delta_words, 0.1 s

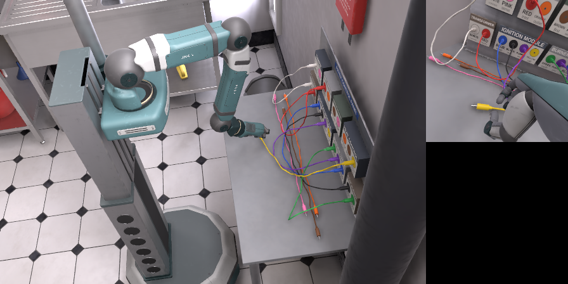R 4 1319 1119, 4 93 36, 100 -1 -7, 10, tips 18 29 106, 18 65 107, 7 44 74. Camera 1359, -10 76 64, 99 13 0

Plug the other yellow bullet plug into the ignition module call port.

R left 6 down 9 away 9 tipaway 2 open 1t501500500i500500500m500500500
